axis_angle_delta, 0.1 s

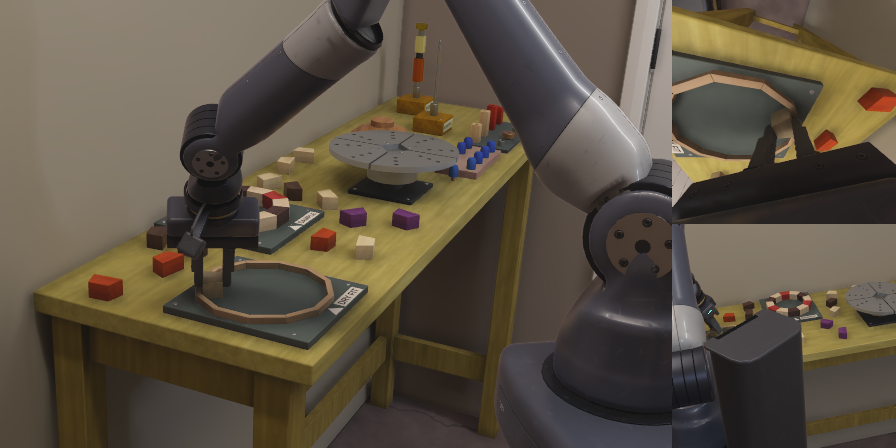R 444 -371 39, -4 -40 -92, 99 -10 0, 25. Base. Camera 563 785 552, -22 -91 -35, -98 22 5

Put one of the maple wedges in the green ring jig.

position: 0.0 0.0 -0.1; gripper: 4.0
base: 0.0 0.0 0.0
